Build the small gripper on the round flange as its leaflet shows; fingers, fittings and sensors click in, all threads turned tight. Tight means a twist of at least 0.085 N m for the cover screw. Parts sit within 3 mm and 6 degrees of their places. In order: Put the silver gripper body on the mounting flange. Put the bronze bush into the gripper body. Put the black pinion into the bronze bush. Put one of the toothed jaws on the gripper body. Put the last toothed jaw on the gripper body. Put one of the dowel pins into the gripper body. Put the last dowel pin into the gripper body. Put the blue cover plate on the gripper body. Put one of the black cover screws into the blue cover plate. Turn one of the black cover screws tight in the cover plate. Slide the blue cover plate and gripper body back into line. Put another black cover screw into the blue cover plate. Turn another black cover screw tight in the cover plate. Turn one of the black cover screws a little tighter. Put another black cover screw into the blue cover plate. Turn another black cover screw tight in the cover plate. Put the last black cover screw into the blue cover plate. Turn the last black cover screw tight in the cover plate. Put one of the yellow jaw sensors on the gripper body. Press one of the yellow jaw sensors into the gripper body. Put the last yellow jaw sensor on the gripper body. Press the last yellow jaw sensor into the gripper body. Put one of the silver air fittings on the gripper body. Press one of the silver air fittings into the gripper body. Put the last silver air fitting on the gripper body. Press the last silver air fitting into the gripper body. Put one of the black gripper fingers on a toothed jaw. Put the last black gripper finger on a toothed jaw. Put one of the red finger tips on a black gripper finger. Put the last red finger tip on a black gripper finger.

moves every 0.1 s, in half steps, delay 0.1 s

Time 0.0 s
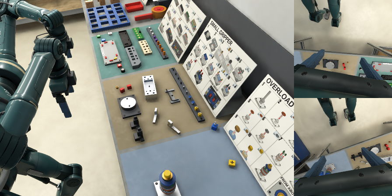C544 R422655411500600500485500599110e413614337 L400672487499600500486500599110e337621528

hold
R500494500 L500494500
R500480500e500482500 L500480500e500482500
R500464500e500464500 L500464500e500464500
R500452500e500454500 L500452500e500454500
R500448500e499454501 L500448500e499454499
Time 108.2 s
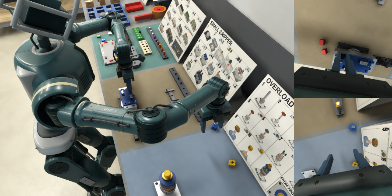C544 R549709423500600500596500528063e493642372 L461714492500600499547499412014e442663565

L500500494497378500500
L500500494496378501500
L503500495497386500486
L502502496499428501500
hold
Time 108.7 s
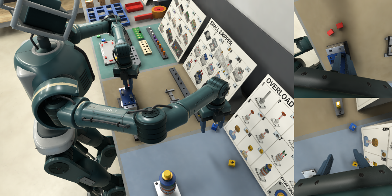C544 R548709423500600500596500528063e493642372 L460714492500600499599500489009e441666564

L506500498499496499500
L503500497499508499500
L503500497499550499500e501488501
L503500497500596497500
L506500498500618497500
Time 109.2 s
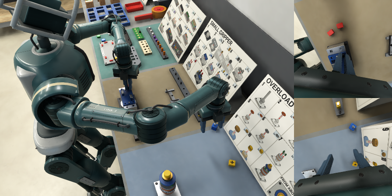C544 R549709423500600500596500528063e493642372 L460714492500600499595500468009e441666565

L506500498500624497500
L507500496499626496500
L507500496499626496500
L509500495499624496500e503480503
L509500495499624496500
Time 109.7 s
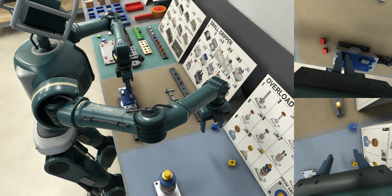C544 R548709423500600500596500528063e493642372 L460714492499600499503499400009e442661565

L510500494499626496500
L509500492497624497500
L509500492497624497500
L506502492497626497500
L506502492497626497500
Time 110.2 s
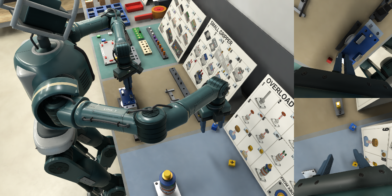C544 R548709423500600500596500528063e493642372 L460714493500600499412499453008e442658566

L506502492499624499500e504484499
L506502492499624499500
L505502490497624497500
L505502490497626497500
L505502490499626499500
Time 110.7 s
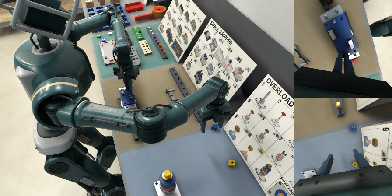C544 R548709423500600500596500528063e493642372 L461714493500600499419500558008e443655566

L505502490499626499500
L505502490499624499500
L505502490499624499500e504484499
L503502492499624499500
L503502492499626499500
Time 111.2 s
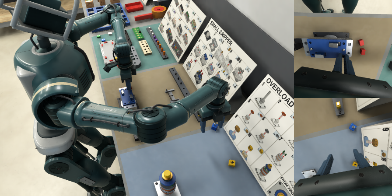C544 R548709423500600500596500528063e493642372 L461714492500600499505501600008e443653565

L503502492499624499500
L503502492499624499500
L503502492499618499500
L505502493499576499500
L505502493499530499500
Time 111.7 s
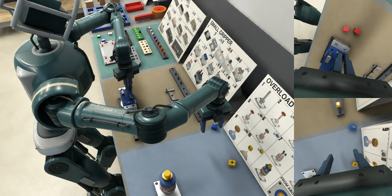C544 R548709423500600500596500528063e493642372 L460714492500600499591501542008e444651565

hold
hold
L505502493497502497510
L505502493497502497505
hold
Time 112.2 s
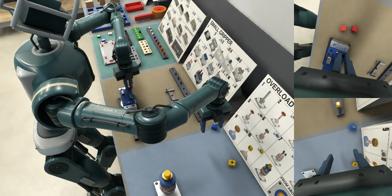C544 R549709423500600500596500528063e493642372 L461714491501600499592500540014e444651565

hold
L501502499499494501500
L504500496499456501500
L507498493497412500500e503498497
L506498498500390500500
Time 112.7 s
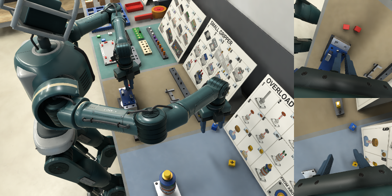C544 R549709423500600500596500528063e493642372 L462714490500600498575501567013e444651564

L505500503499386501500
L502500506499386501500
L500500506499386501500
L497500505499386501500
L493500504499386501500e496502504
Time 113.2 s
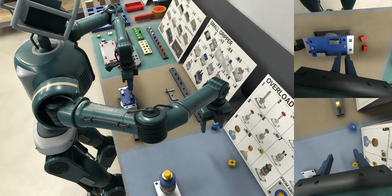C544 R549709423500600500596500528063e493642372 L463714492501600499480501598013e443653565

L490500501497386503500
L492500497496386501500
L495500497497386500500
L496500498497386500500
L496500498497386500500
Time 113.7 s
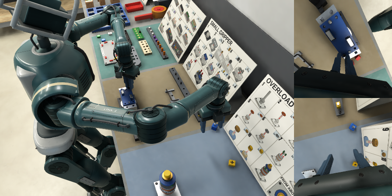C544 R549709423500600500596500528063e493642372 L461714493500600499406501533013e442655566

L496500498497384500500
L496500498497386500500e497504503
L496500498499394501500
L497500500499432501500
L499500499500474500500
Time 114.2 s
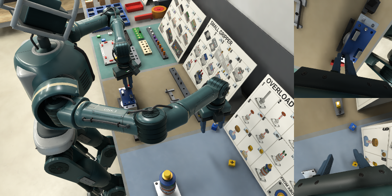C544 R549709423500600500596500528063e493642372 L460714493500600498416499445013e442657566

L500500500
hold
L499500501
L493500504501502501500
L490502506503502503500
L491506505
